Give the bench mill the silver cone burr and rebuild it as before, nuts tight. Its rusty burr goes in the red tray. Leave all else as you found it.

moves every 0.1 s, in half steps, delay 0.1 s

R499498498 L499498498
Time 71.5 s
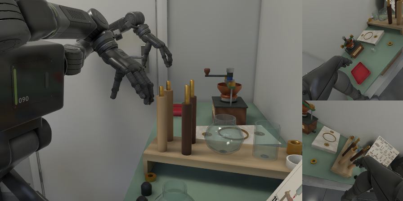C515 R485546425500600500591500458096t515488623i521606624m504606625r487607622l472604602e434496361 L504538538500600500409500542096t515512623i521394624m504394625r487393622l472396602e419515586

hold
Li501500500r500511501l500502501
Li502500500m501500500r500542494l502524507
Lm502500500r502564467l506554496
Li502500500r503553448l507562468
Lr502525453l504539454
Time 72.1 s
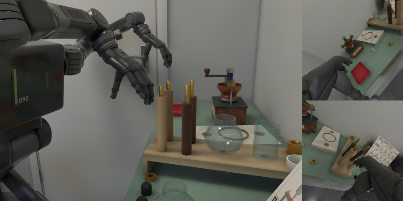C515 R485546425500600500591500458096t515488623i521606624m504606625r487607622l472604602e434496361 L504538538500600500409500542096t515512623i523394624m505394625r488448604l476435606e419515586

Lr501504475l501512464
Ll501500485
Lr500499497l501500497
R497494499 L497492499r500500498l501501497
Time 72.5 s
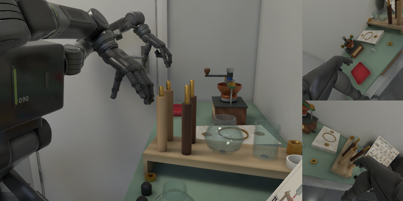C515 R485546425500600500591500458096t515488623i521606624m504606625r487607622l472604602e434496361 L504538538500600500409500542096t515512623i524395624m506394625r490460568l478461563e419515586

R497484499e497488504 L496484500l500500498e492478502
R496470500499500498500e494476505 L496470500499500498500e490460502
R496456500e488462508 L496458500l500500498e488442503
R495450498e486456507 L495448498e495442504
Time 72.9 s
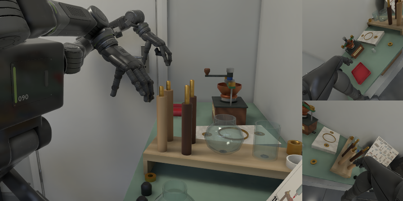C515 R484543426500600500591500458096t515488623i521606624m504606625r487607622l472604602e432492362 L504535538500600499409501542096t515512623i524395624m506394625r490460566l479461561e418509586

R497440499e484448508 L497440499e500440504
R499444498e486450507 L499442498e501444506
R499446498e486450509 L501446497e501444506
R499454498e488452508 L500450496e501448506
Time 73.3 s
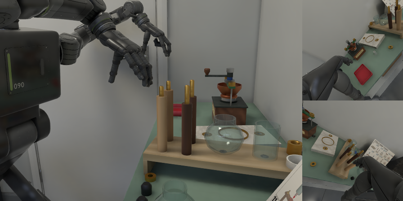C515 R484532426500600499591499458096t515488623i521606624m504606625r487607622l472604602e429483363 L503524538501600499409501542096t515512623i524395624m506394625r490460566l479461560e418499587

R499450498e488450508 L499450498e500448504
R499454498e490454507 L499454498e500452504
R499458498e492458506 L499456498e500452504
R501456497e492456506 L501454497e502450504
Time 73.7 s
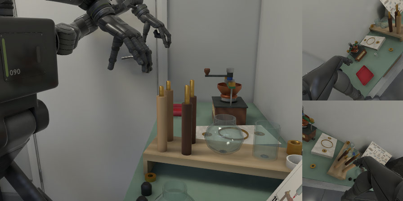C515 R484523426500600499591500458096t515488623i521606624m504606625r487607622l472604602e427474364 L503515538501600499409501542096t515512623i524395624m506394625r490460566l479461560e418489588

R501456497e492456506 L501454497e500450504
R501456497e492454506 L501454497e502452504
R501456497e494454505 L501452497e502452504
R501450497e494452505 L501450497e501448502
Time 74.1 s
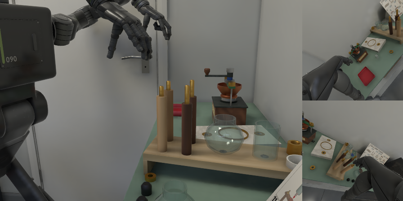C515 R484515426500600499591500458096t515488623i521606624m504606625r487607622l472604602e425465364 L504507538501600499409501542096t515512623i524395624m506394625r490460566l479461560e419480589

R499452498e495454504 L498452496e501448502
R499454498e495454504 L498452496e501448502
R500454496e497454504 L500452496e501446502
R500452496501500502500e497452504 L501452497e500442500
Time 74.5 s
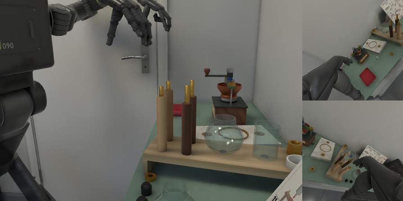C515 R484506426500600500591500458096t515488623i521606624m504606625r487607622l472604602e424456365 L503498538500600499409501542096t515512623i524395624m506394625r490460566l479461560e419470589

R501458497e499454503 L501456497501500502500e498440501
R499466498e502462504 L501464497e496446500
R499478498e502476504 L501476497e496460500
L499490498
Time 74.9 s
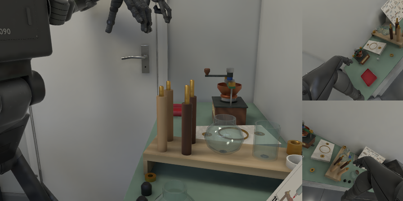C515 R485499426499600500591500458096t515488623i521606624m504606625r487607622l472604602e424449365 L504490538500600500409500542096t515512623i524395624m506394625r490460566l479461560e418459589

hold
R499498498
hold
hold
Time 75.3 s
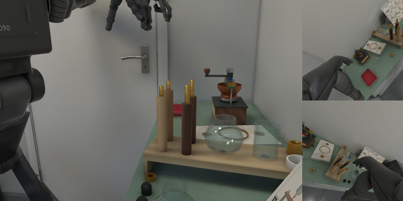C515 R485498426499600500591500458096t515488623i521606624m504606625r487607622l472604602e424449365 L504490538500600500409500542096t515512623i524395624m506394625r490460566l479461560e418459589

R498498481500504500500
R496498460500506500500
R493498430500512500500
R491498411502514499500
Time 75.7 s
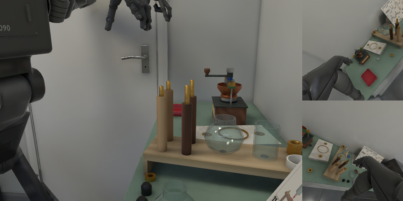C515 R484498419499600500589500455096t515488623i521606624m504606625r487607622l472604602e422449361 L504490538500600500409500542096t515512623i524395624m506394625r490460566l479461560e418459589

R485500394500518500500
R480500383500522500500
R472500380500522500500
R468500380500522500500
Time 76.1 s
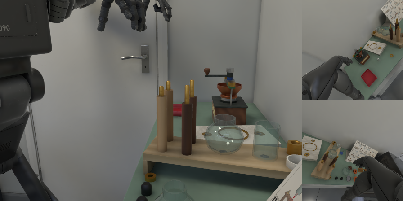C515 R481499399500600500583500444096t515488623i521606624m504606625r487607622l472604602e411451349 L504490538500600500409500542096t515512623i524395624m506394625r490460566l479461560e418459589

R460502384500522500500 L499498498
R457502385498524501500
R450502391500522500500
R448502394500522500500
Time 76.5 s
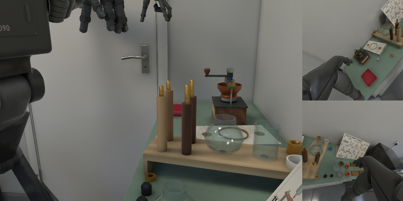C515 R473499377500600500574500432096t515488623i521606624m504606625r487607622l472604602e397454339 L504490538500600500409500542096t515512623i524395624m506394625r490460566l479461560e418459589

R442504397500522500500
R439504400498522501500
R433506406498522501500e415512470
R430506409500522500500
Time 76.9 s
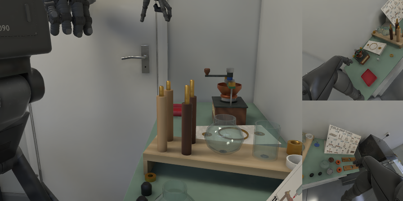C515 R462500359500600500563500422096t515488623i521606624m504606625r487607622l472604602e381458332 L504490538500600500409500542096t515512623i524395624m506394625r490460566l479461560e418459589

R425506412500522500500
R423508417501522502500
R419508419501522502500
R418508426500522500500
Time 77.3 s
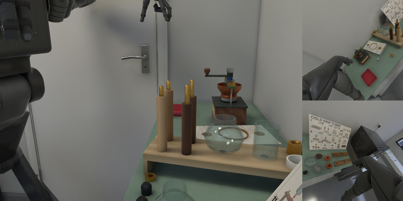C515 R447502343500600501551501414096t515488623i521606624m504606625r487607622l472604602e364462328 L504490538500600500409500542096t515512623i524395624m506394625r490460566l479461560e418459589

R416508431498522501500
R415508437498522501500
R410510441501522502500
R407512444500522500500
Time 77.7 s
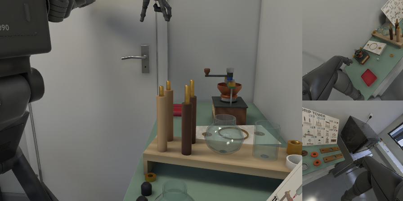C515 R431504331500600500538500408096t515488623i521606624m504606625r487607622l472604602e347469328 L504490538500600500409500542096t515512623i524395624m506394625r490460566l479461560e418459589

R405512450500522500500
R405512454500524500500
R406512460501524502500
R409512466501522502500
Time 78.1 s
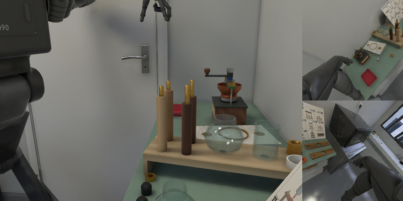C515 R412506322501600501524500403096t515488623i521606624m504606625r487607622l472604602e330476332 L503490538500600500409500542096t515512623i524395624m506394625r490460566l479461560e418459589

R415512474501520502500
R423510479500518500500e443538534
R439508484498514501500
R457506489498510501500
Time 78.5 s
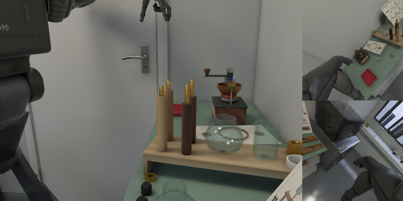C515 R397508318501600500512500401096t515488623i521606624m504606625r487607622l472604602e318483338 L503490538500600500409500542096t515512623i524395624m506394625r490460566l479461560e418459589

R478504495
R492502497501502502500
R502500499
hold
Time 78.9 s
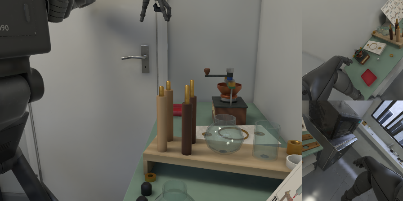C515 R394509317500600500510500400096t515488623i521606624m504606625r487607622l472604602e316484340 L504490538500600500409500542096t515512623i524395624m506394625r490460566l479461560e418459589

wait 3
R504498498
hold
hold
R504500498
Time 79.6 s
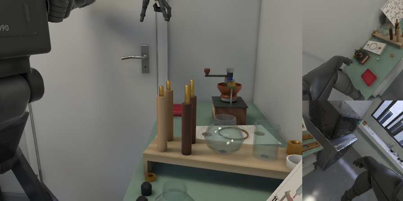C515 R394508317500600500510500400096t515488623i521606624m504606625r487607622l472604602e316484340 L504490538500600500409500542096t515512623i524395624m506394625r490460566l479461560e418459589

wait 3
L505500497500502500500
L514500496502506499500
L524502495502510499500e527520501
L532502494502514499500e539528499
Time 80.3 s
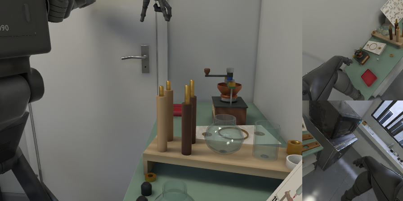C515 R394509317500600500510500400096t515488623i521606624m504606625r487607622l472604602e317483339 L505490537500600500410500544096t515512623i524395624m506394625r490460566l479461560e421460589

L541504489502518499500e551534496
L548508484502522499500e562538491
L556512478502528499500e573546485
L559512470502532499500
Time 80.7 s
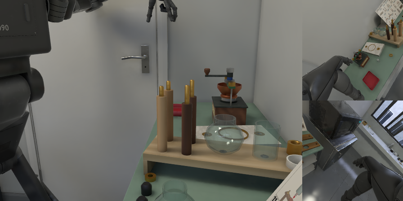C515 R394509317500600500510500400096t515488623i521606624m504606625r487607622l472604602e317483339 L512491535501600501416500555096t515512623i524395624m506394625r490460566l479461560e432468587

L562516462502536499500
L564520454503538501500
L566522442503542501500
L565524432503544501500
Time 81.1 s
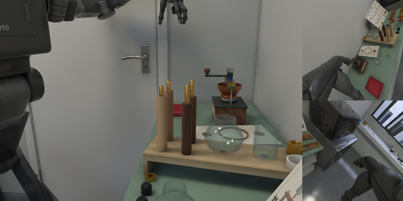C515 R394508317500600500510500400096t515488623i521606624m504606625r487607622l472604602e316483340 L524494528501600502432499573096t515512623i524395624m506394625r490460566l479461560e450477580

L560526421502548499500
L553528411502550499500
L546528401501552502500
L537526396501552502500
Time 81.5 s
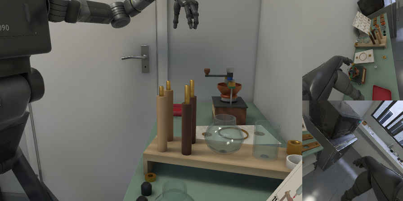C515 R395509317500600500510500400096t515488623i521606624m504606625r487607622l472604602e316483340 L535499513501600503458498591096t515512623i524395624m506394625r490460566l479461560e468486564

L528524391500554500500
L518522389500554500500
L509518394498550501500
L501516400498546501500e546512401
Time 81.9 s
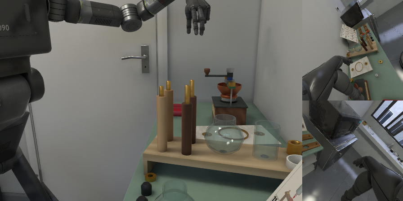C515 R395509317500600500510500400096t515488623i521606624m504606625r487607622l472604602e316483340 L540504493501600502492498600096t515512623i524395624m506394625r490460566l479461560e481488545

L495512405498544501500
L490510414498540501500
L489506426498534501500
L488506442498528501500
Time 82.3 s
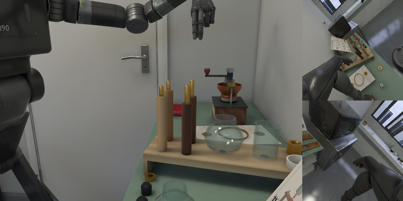C515 R395509317500600501510501400096t515488623i521606624m504606625r487607622l472604602e316484340 L539507475501600501521499598096t515512623i524395624m506394625r490460566l479461560e486489529

L490504456498522501500
L493502472498516501500
L496500486
hold
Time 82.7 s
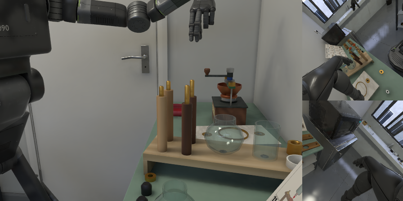C515 R395509316500600501510501400096t515488623i521606624m504606625r487607622l472604602e316484340 L537508466500600500534500594096t515512623i524395624m506394625r490460566l479461560e488488522

L498498501
L499498503
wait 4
L500498504
hold
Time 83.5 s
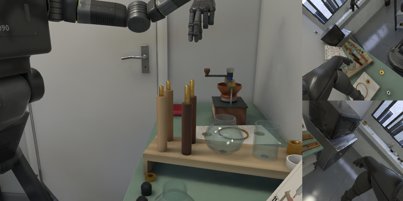C515 R395509317500600501510501400096t515488623i521606624m504606625r487607622l472604602e316484340 L537508466500600500534500594096t515512623i524395624m506394625r490460566l479461560e488488523

hold
hold
hold
B506501507
B518503519
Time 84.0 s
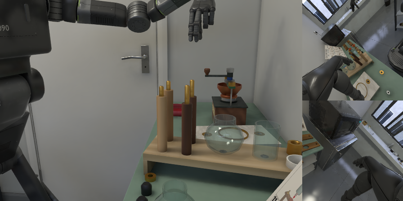C515 R395509317500600501510501400096t515488623i521606624m504606625r487607622l472604602e318484339 L537508466500600500534500594096t515512623i524395624m506394625r490460566l479461560e488488523

B533505534
B544508545
B552509553
B555510556
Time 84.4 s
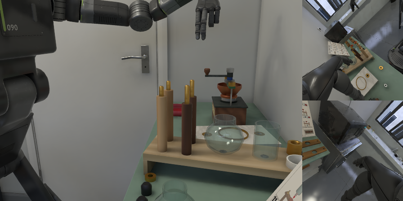C515 R422509315500600501520501402096t515488623i521606624m504606625r487607622l472604602e349483328 L549507479500600500524500597096t515512623i524395624m506394625r490460566l479461560e496488530

B553510554
B546509548
L489494505 B535507537
B523504525
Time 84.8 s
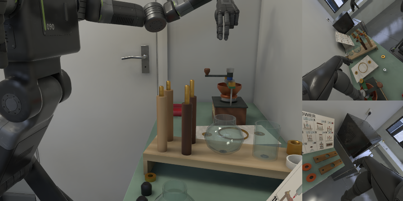C515 R466509318499600501534501406096t515488623i521606624m504606625r487607622l472604602e386484321 L567508499500600500510500600096t515512623i524395624m506394625r490460566l479461560e504489542

hold
hold
hold
hold
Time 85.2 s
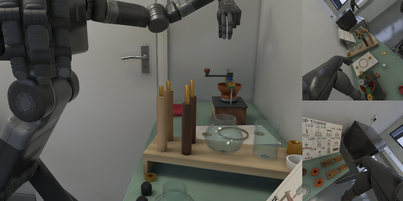C515 R472509320500600500537501407096t515488623i521606624m504606625r487607622l472604602e390484320 L568507503500600500507500600096t515512623i524395624m506394625r490460566l479461560e504489544

hold
hold
hold
hold
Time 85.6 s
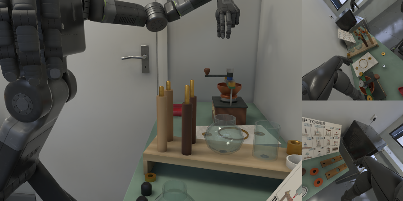C515 R472509320500600501537501407096t515488623i521606624m504606625r487607622l472604602e391484320 L568508503500600500507500600096t515512623i524395624m506394625r490460566l479461560e505488543

hold
L496498502i500502501
L501506502t500494501i500509501m500506500
L506514499500502500500t500489501i500514501m500512500
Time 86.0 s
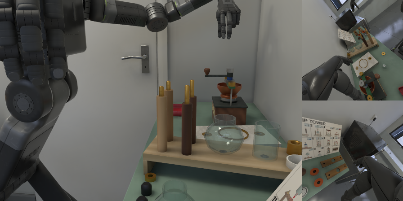C515 R472509320500600501537501407096t515488623i521606624m504606625r487607622l472604602e391484320 L568507503500600500507500600096t515512623i524395625m506394625r490460566l479461560e505488543

L511520499500504500500t500489501i500512500m500512500
L511522499500506500500t500488500i500510499m500512500
L511522499t500487500i500511500m500512500
L510522498500504500500t500487500i500512500m500512500
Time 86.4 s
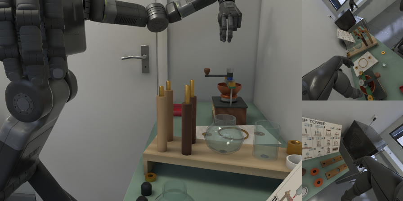C515 R472509320500600501537501407096t515488623i521606624m504606625r487607622l472604602e391484320 L570512503500600500509500600073t515498624i524412625m506409625r490460566l479461560e506489541

L510522498500504500500t500487500i500513500m500512500
L511522499500504500500t500489500i500505500m500512500
L511524499500504500500t500492500i500505500m500505500
L513524498499504498500t500498500m500505500
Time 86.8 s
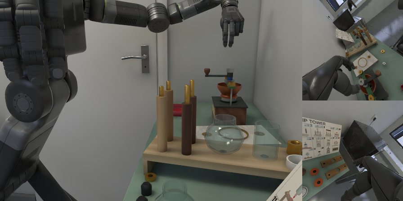C515 R472509320500600501537501407096t515488623i521606624m504606625r487607622l472604602e391484320 L572516502500600500512500599044t515483624i524424625m506424625r490460566l479461560e507489538

L511524499499506498500t500498500
L511522499t500494499i500504499m500505499r500499499
L510522498500504500500t500499500i500501500m501501500r500499500
L511522499500504500500t500494499i500503500m500503499
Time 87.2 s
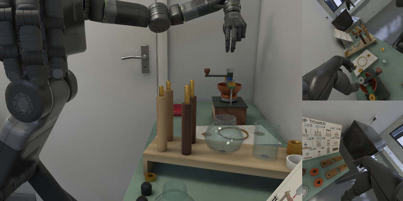C515 R472509320500600501537501407096t515488623i521606624m504606625r487607622l472604602e391484320 L574521501500600499515500599036t515478624i524428625m506428625r490460566l478461560e508489534

L509524500500506500500t500502500i500499500m500499500r500500501
L506524499i500499500m500499500
L504522500502504499500
L503518501
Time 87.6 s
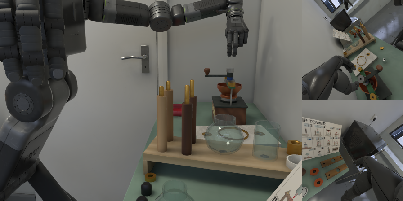C515 R472509320500600501537501407096t515488623i521606624m504606625r487607622l472604602e391484320 L576526501500600500518500598036t515479624i524428625m506428625r490460566l478461560e510489531

L501510502500502500500
L499504503
hold
hold
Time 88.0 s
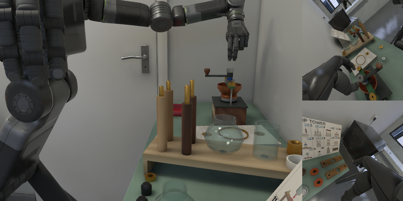C515 R472509320500600501537501407096t515488623i521606624m504606625r487607622l472604602e391484320 L576528501500600500519500598037t515479624i524427625m506427625r490460566l478461560e510489530

hold
L497508504
L497520504
L498532505
L497536504
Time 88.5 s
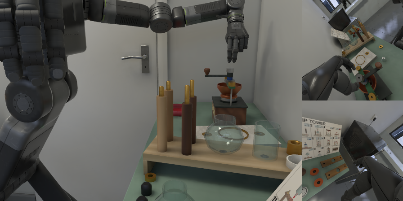C515 R472509320500600501537501407096t515488623i521606624m504606625r487607622l472604602e391484320 L576531501500600500519500598037t515479624i524427625m506427625r490460566l478461560e510490530

L497538504
L499534503
L499526503
L498518501
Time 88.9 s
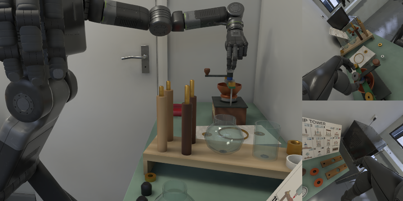C515 R472509320500600501537501407096t515488623i521606624m504606625r487607622l472604602e391484320 L576538501500600500519500598037t515479624i524427625m506427625r490460566l478461559e509493529

L498508501
hold
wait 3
L499498503500502500500t500495500i500505500m500505500
L499498503500504500500t500490500i500510500m500510500
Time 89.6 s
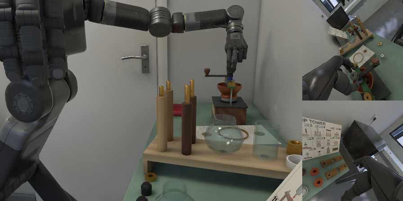C515 R472509320500600501537501407096t515488623i521606624m504606625r487607622l472604602e391484320 L576539501500600500519500598036t515479624i524428625m506428625r490460566l478461560e509494529

Lt500494500i500502500m500502500r500500499
Lt500501500i500501500m500501500r500500499
L496498502499502498500t500499500i500502500m500501500
L496498502499498498500t501488497i499508498m500508498r500500498l500499498
